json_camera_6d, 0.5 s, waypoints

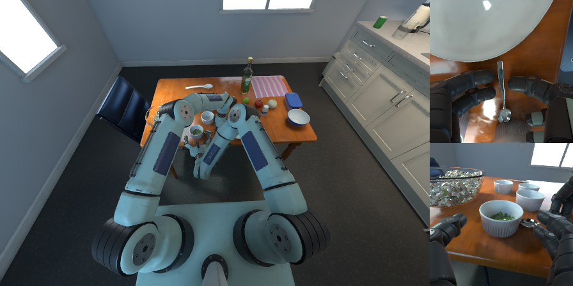R -115 -43 975, -18 -67 72, 98 -15 11, 121, tips 0 -72 177, 15 71 178, -15 71 178. L 21 -76 1048, -11 55 83, -2 83 -56, 19, tips 0 21 158, 15 -20 160, -15 -20 160. Camera 1575, 0 -57 -82
{"right": {"position": [-0.115, -0.043, 0.975], "rotation": [-0.040, -0.723, -0.689, 0.982, -0.155, 0.106], "gripper": 0.121, "thumb": [0.000, -0.072, 0.177], "index": [0.015, 0.071, 0.178], "middle": [-0.015, 0.071, 0.178]}, "left": {"position": [0.021, -0.076, 1.048], "rotation": [0.994, 0.074, 0.080, -0.017, 0.830, -0.557], "gripper": 0.019, "thumb": [0.000, 0.021, 0.158], "index": [0.015, -0.020, 0.160], "middle": [-0.015, -0.020, 0.160]}}

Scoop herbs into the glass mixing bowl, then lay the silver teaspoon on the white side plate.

{"right": {"position": [-0.116, -0.042, 0.975], "rotation": [-0.039, -0.725, -0.687, 0.982, -0.154, 0.107], "gripper": 0.121, "thumb": [0.000, -0.073, 0.177], "index": [0.015, 0.071, 0.178], "middle": [-0.015, 0.071, 0.178]}, "left": {"position": [0.021, -0.076, 1.048], "rotation": [0.994, 0.082, 0.079, -0.025, 0.833, -0.553], "gripper": 0.004, "thumb": [0.000, 0.015, 0.158], "index": [0.015, -0.011, 0.160], "middle": [-0.015, -0.011, 0.160]}}
